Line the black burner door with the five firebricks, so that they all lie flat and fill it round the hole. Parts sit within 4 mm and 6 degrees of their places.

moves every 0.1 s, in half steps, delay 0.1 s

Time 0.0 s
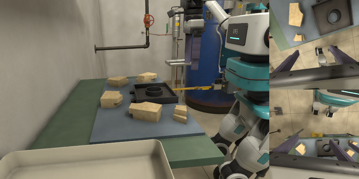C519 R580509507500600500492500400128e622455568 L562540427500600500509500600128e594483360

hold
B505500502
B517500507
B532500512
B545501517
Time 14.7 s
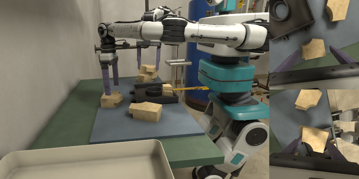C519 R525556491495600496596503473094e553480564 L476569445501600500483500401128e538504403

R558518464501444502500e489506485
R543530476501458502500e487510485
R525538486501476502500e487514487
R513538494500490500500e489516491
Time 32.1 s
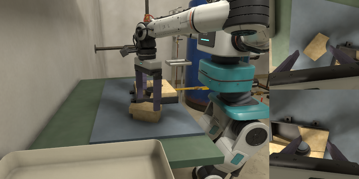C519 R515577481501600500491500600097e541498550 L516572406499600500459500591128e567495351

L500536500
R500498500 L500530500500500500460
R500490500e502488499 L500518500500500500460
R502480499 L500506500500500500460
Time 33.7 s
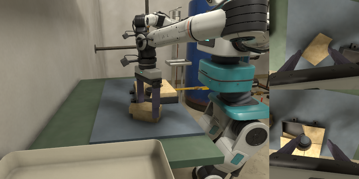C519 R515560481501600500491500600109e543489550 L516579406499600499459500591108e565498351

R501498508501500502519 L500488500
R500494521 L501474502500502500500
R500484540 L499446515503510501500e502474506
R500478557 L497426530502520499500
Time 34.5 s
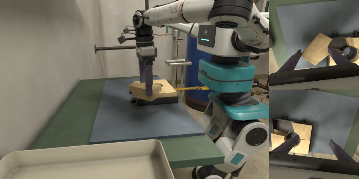C519 R514553500499600500491500600128e549489565 L515559420501600501493499600108e561490358

R502484544e520498529 L495482602506574500500
R500490525e512500517 L493500597504570501500
R499496511500500500500e506498506 L495518582504556501500
L497532562504542501500
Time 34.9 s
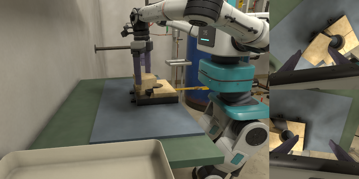C519 R514550508499600500490500600128e554488572 L514557442503600503545496589108e551489373

L499538536504526501500
L499538515503512501500
L499528504e497510499
L500516500e499504498
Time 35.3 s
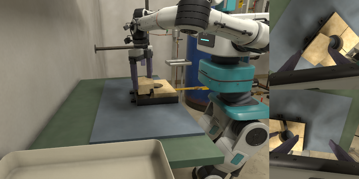C519 R514550508500600500491500600128e555487572 L513566449504600504560494580108e546494379

L500504500e501500497
L502500499502500499500e501500497
hold
hold
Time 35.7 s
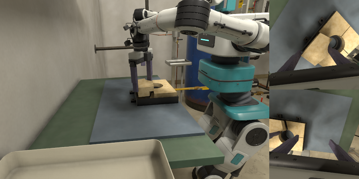C519 R514550508500600500491500600128e555487572 L513568449504600505560494580108e546495379

hold
L500498500
L500502500
L500506500
L500506500
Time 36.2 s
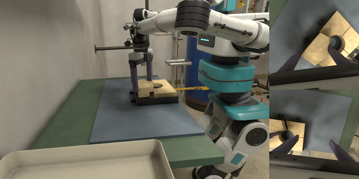C519 R514550508500600500491500600128e555487572 L513569449503600505560494580108e546495379

L499504498
L496502495
L496502495501500502500
L499502498497500503500
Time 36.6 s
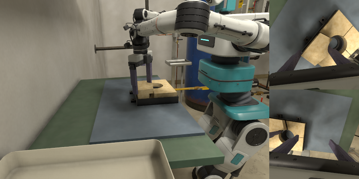C519 R514550508500600500491500600128e555487572 L513571448504600505560494580108e546496379

L499506498494500506500
L500508500
L500508500497500503500
L500508500497500503500
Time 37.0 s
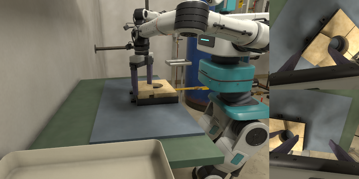C519 R514550508499600500491500600128e555487572 L513573448500600502560498580108e545496380

L500508500
L500508500
L500508500
L500506500
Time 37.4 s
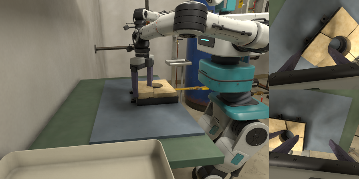C519 R514550508500600500491500600128e555487572 L513575449499600501560500580108e545497380

L500506500
L500508500
hold
hold
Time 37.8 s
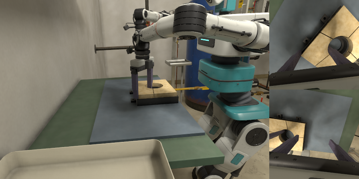C519 R514550508499600500491500600128e555487572 L513577449499600501560500580108e545498381

L500502500500500500511
L500500500
hold
hold
hold
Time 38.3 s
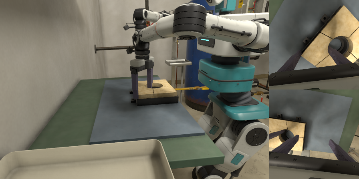C519 R514550508499600500491500600128e555487572 L513577449499600500560500580114e545498381

L502498499
L502492499
L500480500500500500509
L499464498e505474503
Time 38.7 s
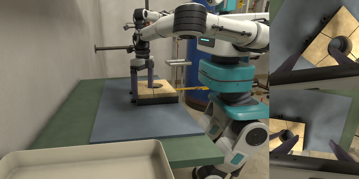C519 R514550508500600500491500600128e555487572 L513576449499600501560500580128e545497381

L501446496499500498500e508468499
L505430488
L509420476
L514416464497500499500
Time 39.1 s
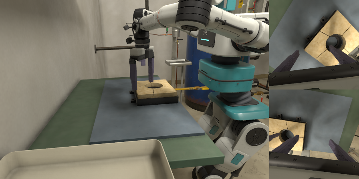C519 R514550508500600500491500600128e555487572 L514560446500600501560500580128e548490378

L517416455
L517424455e531468467
L514438460e529472472
L510456472
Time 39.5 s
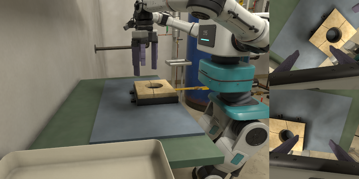C519 R514550508500600500491500600128e555487572 L517545437500600500560500580128e553484373

L506474481
L503488491
hold
hold
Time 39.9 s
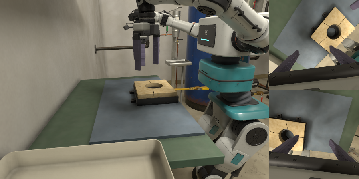C519 R514550508500600500491500600128e555487572 L518540434500600500560500580128e556482369

hold
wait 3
L498502501
hold
hold
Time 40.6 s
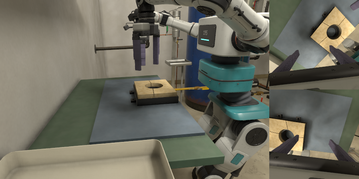C519 R514550508499600500491500600128e555487572 L518540434500600499560500580128e556482370

hold
hold
hold
hold
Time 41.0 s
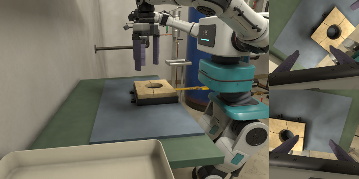C519 R514550508499600500491500600128e555487572 L518540434500600499560500580128e556482370

hold
hold
hold
hold
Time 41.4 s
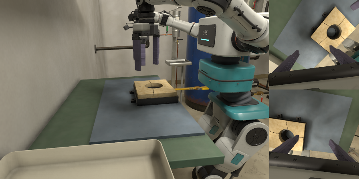C519 R514550508499600500491500600128e555487572 L518540434500600499560500580128e556482370

done
